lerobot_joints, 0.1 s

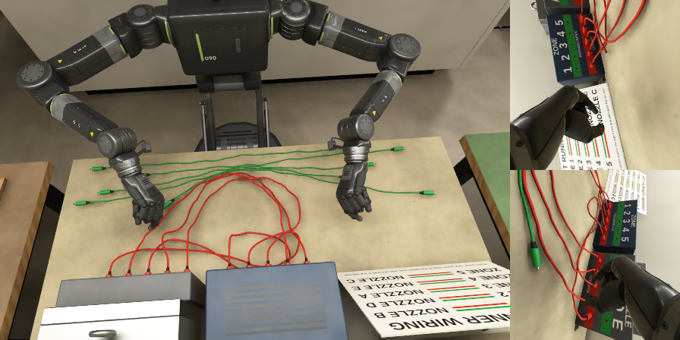R joints 90 58 -88 110 47 -44 -9, 591 -225 90, 64 -31 -70, 45 89 1, 12, tips 15 28 125, 16 66 126, 6 43 74, -10 40 66, -22 39 59. L joints 74 68 -73 108 31 -43 -6, 602 353 90, 65 50 -57, -64 77 -4, 11, tips 15 -28 125, 16 -66 125, 6 -43 74, -10 -40 66, -22 -39 60. Torso joints 245. Base. Camera 881 63 887, -47 1 -88, 6 100 -2
{"right_j1.pos": 89.7, "right_j2.pos": 57.6, "right_j3.pos": -88.1, "right_j4.pos": 109.6, "right_j5.pos": 47.2, "right_j6.pos": -43.9, "right_j7.pos": -9.4, "right_grip.pos": 12, "right_thumb_x.pos": 15.4, "right_thumb_y.pos": 27.7, "right_thumb_z.pos": 124.6, "right_index_x.pos": 15.7, "right_index_y.pos": 65.7, "right_index_z.pos": 125.8, "right_middle_x.pos": 6.3, "right_middle_y.pos": 43.3, "right_middle_z.pos": 74.1, "right_ring_x.pos": -9.8, "right_ring_y.pos": 40.2, "right_ring_z.pos": 65.8, "right_little_x.pos": -21.6, "right_little_y.pos": 39.0, "right_little_z.pos": 59.2, "left_j1.pos": 73.8, "left_j2.pos": 67.6, "left_j3.pos": -73.5, "left_j4.pos": 108.4, "left_j5.pos": 30.6, "left_j6.pos": -42.7, "left_j7.pos": -5.7, "left_grip.pos": 12, "left_thumb_x.pos": 15.1, "left_thumb_y.pos": -28.4, "left_thumb_z.pos": 124.6, "left_index_x.pos": 15.6, "left_index_y.pos": -65.8, "left_index_z.pos": 125.3, "left_middle_x.pos": 6.4, "left_middle_y.pos": -43.3, "left_middle_z.pos": 74.2, "left_ring_x.pos": -10.0, "left_ring_y.pos": -40.5, "left_ring_z.pos": 65.9, "left_little_x.pos": -21.5, "left_little_y.pos": -39.3, "left_little_z.pos": 59.7, "t1.pos": 244.8, "forward.pos": 0.0, "left.pos": 0.0, "turn_left.pos": 0.0}

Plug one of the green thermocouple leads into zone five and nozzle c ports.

{"right_j1.pos": 88.4, "right_j2.pos": 56.5, "right_j3.pos": -86.6, "right_j4.pos": 115.4, "right_j5.pos": 40.8, "right_j6.pos": -53.2, "right_j7.pos": 1.2, "right_grip.pos": 12, "right_thumb_x.pos": 15.3, "right_thumb_y.pos": 27.9, "right_thumb_z.pos": 124.6, "right_index_x.pos": 15.6, "right_index_y.pos": 65.5, "right_index_z.pos": 125.8, "right_middle_x.pos": 6.3, "right_middle_y.pos": 43.2, "right_middle_z.pos": 74.2, "right_ring_x.pos": -9.8, "right_ring_y.pos": 40.2, "right_ring_z.pos": 66.0, "right_little_x.pos": -21.4, "right_little_y.pos": 39.0, "right_little_z.pos": 59.2, "left_j1.pos": 72.6, "left_j2.pos": 71.3, "left_j3.pos": -71.8, "left_j4.pos": 108.4, "left_j5.pos": 30.3, "left_j6.pos": -47.6, "left_j7.pos": -1.2, "left_grip.pos": 12, "left_thumb_x.pos": 15.2, "left_thumb_y.pos": -28.1, "left_thumb_z.pos": 124.6, "left_index_x.pos": 15.5, "left_index_y.pos": -65.8, "left_index_z.pos": 125.3, "left_middle_x.pos": 6.3, "left_middle_y.pos": -43.4, "left_middle_z.pos": 73.8, "left_ring_x.pos": -10.0, "left_ring_y.pos": -40.5, "left_ring_z.pos": 66.0, "left_little_x.pos": -21.4, "left_little_y.pos": -38.7, "left_little_z.pos": 59.9, "t1.pos": 244.8, "forward.pos": 0.1, "left.pos": 0.1, "turn_left.pos": 0.0}
